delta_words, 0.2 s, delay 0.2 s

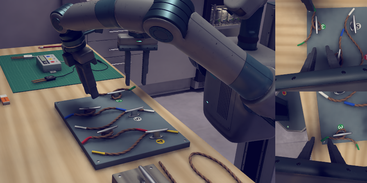R 16 493 1193, 0 100 -1, -98 0 -21, 45. L -125 492 1087, 25 95 18, 57 0 -82, 32. Camera 553, 2 41 91, 100 -5 0

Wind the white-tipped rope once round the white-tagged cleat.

R right 10 up 14 near 27 ccw 47 L left 4 up 16 near 31 cw 7
